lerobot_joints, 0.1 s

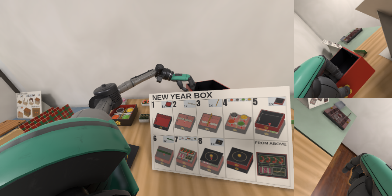R joints 154 28 -107 106 102 -105 110, 450 -97 315, -1 -1 -100, 72 -70 1, 41, tips 15 8 124, 15 85 126, 6 44 74, -10 40 66, -21 39 60. L joints 95 71 -80 67 145 -64 -74, 605 389 156, 27 -35 -90, -50 74 -44, 1, tips 15 -38 124, 17 -56 126, 4 -52 125, -13 -48 121, -27 -53 108. Torso joints 187. Base. Head 56 23. Camera 140 76 439, 43 77 -48, 82 -55 -16
{"right_j1.pos": 154.2, "right_j2.pos": 28.0, "right_j3.pos": -106.5, "right_j4.pos": 105.7, "right_j5.pos": 102.3, "right_j6.pos": -104.9, "right_j7.pos": 109.9, "right_grip.pos": 43, "right_thumb_x.pos": 15.3, "right_thumb_y.pos": 8.5, "right_thumb_z.pos": 124.5, "right_index_x.pos": 15.2, "right_index_y.pos": 84.9, "right_index_z.pos": 125.6, "right_middle_x.pos": 6.4, "right_middle_y.pos": 43.7, "right_middle_z.pos": 73.7, "right_ring_x.pos": -10.0, "right_ring_y.pos": 40.0, "right_ring_z.pos": 65.9, "right_little_x.pos": -21.4, "right_little_y.pos": 39.3, "right_little_z.pos": 59.6, "left_j1.pos": 94.8, "left_j2.pos": 71.2, "left_j3.pos": -80.0, "left_j4.pos": 66.8, "left_j5.pos": 144.9, "left_j6.pos": -64.1, "left_j7.pos": -74.1, "left_grip.pos": 1, "left_thumb_x.pos": 15.2, "left_thumb_y.pos": -38.3, "left_thumb_z.pos": 124.0, "left_index_x.pos": 17.4, "left_index_y.pos": -55.7, "left_index_z.pos": 125.5, "left_middle_x.pos": 4.2, "left_middle_y.pos": -52.5, "left_middle_z.pos": 124.6, "left_ring_x.pos": -13.1, "left_ring_y.pos": -48.3, "left_ring_z.pos": 121.3, "left_little_x.pos": -27.3, "left_little_y.pos": -52.9, "left_little_z.pos": 108.4, "t1.pos": 187.5, "forward.pos": 0.0, "left.pos": 0.0, "turn_left.pos": 0.0, "pan.pos": 56.3, "tilt.pos": 22.8}

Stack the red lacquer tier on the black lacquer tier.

{"right_j1.pos": 154.3, "right_j2.pos": 28.0, "right_j3.pos": -106.5, "right_j4.pos": 105.7, "right_j5.pos": 102.4, "right_j6.pos": -104.9, "right_j7.pos": 110.0, "right_grip.pos": 42, "right_thumb_x.pos": 15.2, "right_thumb_y.pos": 8.6, "right_thumb_z.pos": 124.5, "right_index_x.pos": 15.2, "right_index_y.pos": 85.4, "right_index_z.pos": 125.6, "right_middle_x.pos": 6.4, "right_middle_y.pos": 43.7, "right_middle_z.pos": 73.8, "right_ring_x.pos": -10.0, "right_ring_y.pos": 40.0, "right_ring_z.pos": 66.0, "right_little_x.pos": -20.8, "right_little_y.pos": 39.3, "right_little_z.pos": 59.1, "left_j1.pos": 94.6, "left_j2.pos": 71.5, "left_j3.pos": -79.8, "left_j4.pos": 67.1, "left_j5.pos": 145.5, "left_j6.pos": -63.9, "left_j7.pos": -74.5, "left_grip.pos": 0, "left_thumb_x.pos": 13.6, "left_thumb_y.pos": -68.4, "left_thumb_z.pos": 109.0, "left_index_x.pos": 19.5, "left_index_y.pos": -36.2, "left_index_z.pos": 117.3, "left_middle_x.pos": 4.6, "left_middle_y.pos": -47.2, "left_middle_z.pos": 122.0, "left_ring_x.pos": -11.9, "left_ring_y.pos": -43.7, "left_ring_z.pos": 119.0, "left_little_x.pos": -27.3, "left_little_y.pos": -52.9, "left_little_z.pos": 108.4, "t1.pos": 187.6, "forward.pos": 2.5, "left.pos": 2.2, "turn_left.pos": 3.7, "pan.pos": 56.3, "tilt.pos": 22.8}
